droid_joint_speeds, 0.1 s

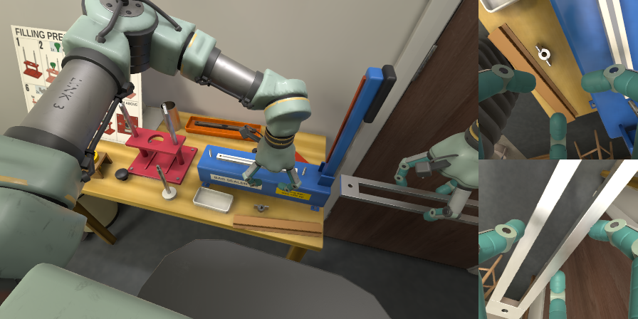R joints 101 53 -97 116 -118 108 -155, 442 -259 1070, 0 0 -100, 100 5 0, 68, tips 0 -44 147, 36 20 146, -36 20 146. L joints 102 17 -116 105 -106 78 69, 450 47 978, -1 2 -100, 99 13 -1, 48, tips 0 32 133, 28 -16 133, -27 -16 133. Torso joints 444. Base. Head 17 50. Camera 100 21 1474, 61 19 -77, 29 -96 0

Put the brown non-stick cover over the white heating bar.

[0.00, 0.00, 0.00, 0.00, 0.00, 0.00, 0.00, 0.63, 0.000, 0.000, 0.000, 0.000, 0.000, 0.000, 0.000, 0.000, 0.000, -0.28, -0.27, -0.05, 0.23, -0.42, -0.09, 0.79, 0.66, 0.000, 0.000, 0.000, 0.000, 0.000, 0.000, 0.000, 0.000, 0.000, 0.000, 0.000, 0.000, 0.00, 0.00, 0.00]
